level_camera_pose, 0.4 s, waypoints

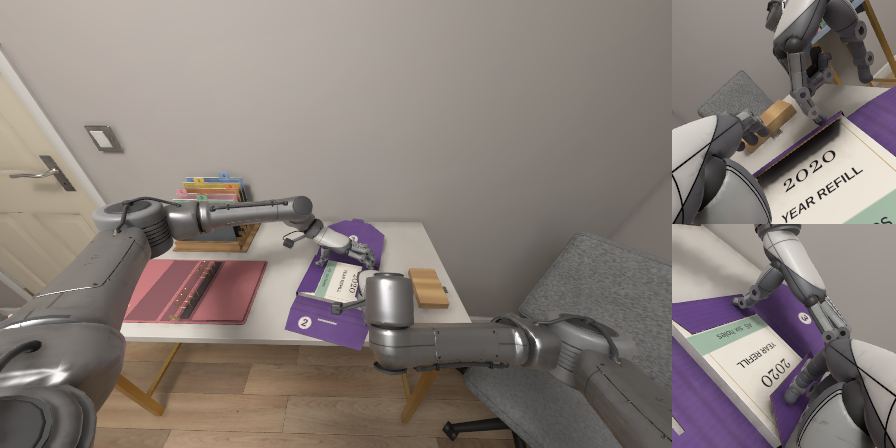R 72 507 352, 0 100 7, 1 -7 100, 46, tips 12 8 133, 16 94 134, 7 47 80, -11 43 71. L 24 521 487, 22 97 -6, -94 23 26, 104, tips 6 40 114, 25 -142 112, 7 -143 112, -11 -143 108. Base. Camera 556, 0 58 82, 100 0 0
R518627338500600507501493600046t500500500i500500500m500500500r500500500 L506630372522597494406523526104t500500500i500500500m500500500r500500500 B500500500

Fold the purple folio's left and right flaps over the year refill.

R516631338500600507501493600046t499500500i500501500 L506636372500600499404501527104m500500501
